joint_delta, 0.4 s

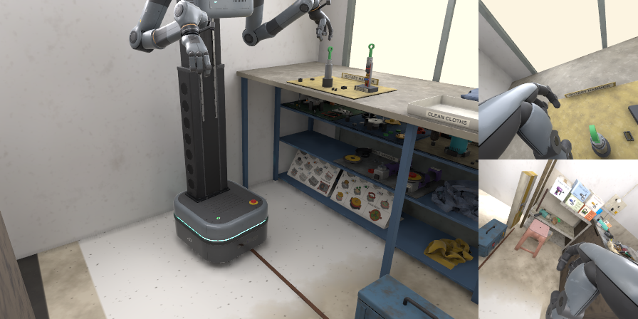R joints -30 21 -6 143 -2 -78 34, 378 -327 1017, -1 0 -100, 93 -37 -1, 22, tips 17 19 107, 26 73 109, 6 44 75, -13 40 66. L joints -27 12 15 145 -16 -112 86, 267 471 1075, 17 -2 -99, 25 -97 6, 39, tips 17 -9 116, 27 -84 117, 6 -44 75, -13 -40 67. Torso joints 810. Base. Camera 1403 -1011 1242, -71 58 -40, 64 77 -2

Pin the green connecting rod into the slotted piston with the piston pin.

done
